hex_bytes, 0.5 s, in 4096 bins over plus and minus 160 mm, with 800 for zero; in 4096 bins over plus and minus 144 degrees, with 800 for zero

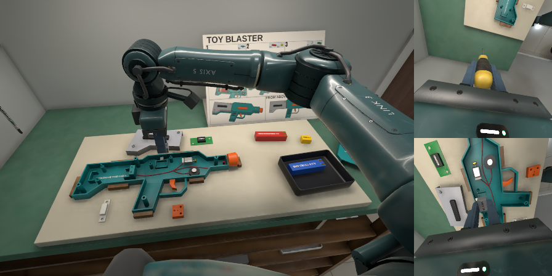R -112 351 353, 0 100 0, 13 0 -99, 19. L -443 159 353, 0 100 1, 12 1 -99, 29. Base. Head -19 43. Camera 459, 0 68 73, 100 0 0

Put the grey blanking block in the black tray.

E219627817FC7FF7F9FFF800800800800800800FF2800800800800800
